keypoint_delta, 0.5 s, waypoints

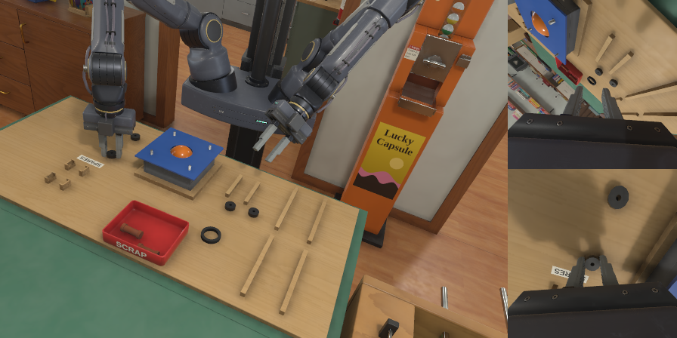R -255 606 805, 0 100 0, 100 0 5, 25. L 120 507 763, -52 62 -58, 80 59 -9, 32. Base. Camera 634, 11 59 80, 98 -18 0

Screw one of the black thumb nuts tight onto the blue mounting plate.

R505453499523501497473501501 L465478411572548549551594585 B500500500
